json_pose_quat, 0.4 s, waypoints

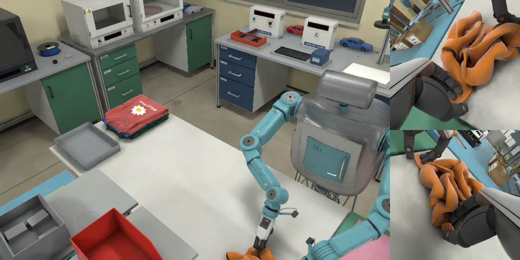R 617 -2 20, 1 0 -100, 100 8 1, 12, tips 15 34 125, 21 63 125, 4 61 126. L 701 154 17, 0 0 -100, -82 58 0, 16, tips 15 -29 124, 21 -61 126, 4 -60 125. Base. Camera 1332 373 1204, -56 -57 -60, -70 72 -4
{"right": {"position": [0.617, -0.002, 0.020], "rotation": [0.004, 0.680, 0.734, 0.005], "gripper": 0.012, "thumb": [0.015, 0.034, 0.125], "index": [0.021, 0.063, 0.125], "middle": [0.004, 0.061, 0.126]}, "left": {"position": [0.701, 0.154, 0.017], "rotation": [0.000, 0.459, -0.888, 0.003], "gripper": 0.016, "thumb": [0.015, -0.029, 0.124], "index": [0.021, -0.061, 0.126], "middle": [0.004, -0.060, 0.125]}, "base": [0.000, 0.000, 0.000]}

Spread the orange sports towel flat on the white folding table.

{"right": {"position": [0.619, -0.003, 0.015], "rotation": [0.002, 0.679, 0.734, 0.000], "gripper": 0.000, "thumb": [0.015, 0.043, 0.124], "index": [0.021, 0.055, 0.125], "middle": [0.004, 0.052, 0.125]}, "left": {"position": [0.702, 0.154, 0.013], "rotation": [0.002, 0.459, -0.888, -0.002], "gripper": 0.004, "thumb": [0.015, -0.035, 0.125], "index": [0.021, -0.052, 0.126], "middle": [0.004, -0.054, 0.126]}}
